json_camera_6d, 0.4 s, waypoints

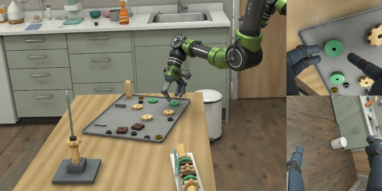R 482 -310 1979, -42 28 86, 15 -92 37, 126, tips 0 -75 146, 12 74 147, -12 74 147. L 133 14 1760, 6 93 35, -65 31 -70, 50, tips 0 34 131, 12 -33 132, -12 -33 132. Base. Camera 675, -6 -93 -35
{"right": {"position": [0.482, -0.310, 1.979], "rotation": [-0.895, -0.281, -0.347, 0.146, -0.919, 0.367], "gripper": 0.126, "thumb": [0.000, -0.075, 0.146], "index": [0.012, 0.074, 0.147], "middle": [-0.012, 0.074, 0.147]}, "left": {"position": [0.133, 0.014, 1.760], "rotation": [0.762, 0.187, -0.620, -0.645, 0.305, -0.701], "gripper": 0.050, "thumb": [0.000, 0.034, 0.131], "index": [0.012, -0.033, 0.132], "middle": [-0.012, -0.033, 0.132]}, "base": [0.000, 0.000, 0.000]}

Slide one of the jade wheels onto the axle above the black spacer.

{"right": {"position": [0.482, -0.310, 1.979], "rotation": [-0.895, -0.279, -0.348, 0.144, -0.919, 0.367], "gripper": 0.126, "thumb": [0.000, -0.075, 0.146], "index": [0.012, 0.074, 0.147], "middle": [-0.012, 0.074, 0.147]}, "left": {"position": [0.134, 0.033, 1.767], "rotation": [0.799, 0.168, -0.578, -0.599, 0.315, -0.736], "gripper": 0.050, "thumb": [0.000, 0.034, 0.131], "index": [0.012, -0.033, 0.132], "middle": [-0.012, -0.033, 0.132]}, "base": [0.000, 0.000, 0.000]}
